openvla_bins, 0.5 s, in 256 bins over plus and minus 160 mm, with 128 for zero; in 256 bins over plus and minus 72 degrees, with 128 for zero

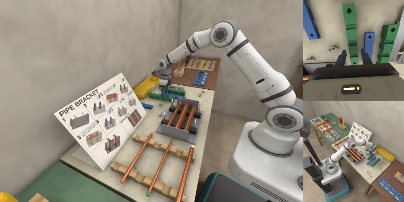R 97 -54 1000, 3 84 55, 40 -51 76, 45. Base. Camera 558, -4 -84 -54

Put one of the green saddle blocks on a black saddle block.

128 147 140 128 127 128 105 128 128 128
